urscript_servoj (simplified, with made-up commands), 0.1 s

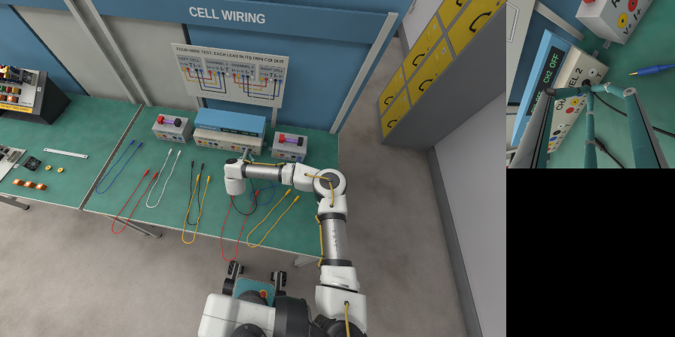R joints 97 0 -107 86 -147 77 102, 703 153 50, 84 0 -54, -54 0 -84, 2, tips 0 -6 198, 7 3 199, -8 4 199. Torso joints 280. Base. Camera 126 11 986, 47 10 -88, 20 -98 0
servoj([1.6913, -0.0020, -1.8690, 1.5057, -2.5600, 1.3489, 1.7860])
rq_move(252)
set_thumb([0.000, -0.006, 0.198])
set_index([0.007, 0.003, 0.199])
set_middle([-0.008, 0.004, 0.199])
set_torso([0.280])
set_base([0.000, 0.000, 0.0000])

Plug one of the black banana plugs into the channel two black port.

servoj([1.6922, -0.0008, -1.8695, 1.5133, -2.5598, 1.3535, 1.7894])
rq_move(255)
set_thumb([0.000, -0.005, 0.198])
set_index([0.004, 0.002, 0.198])
set_middle([-0.005, 0.003, 0.198])
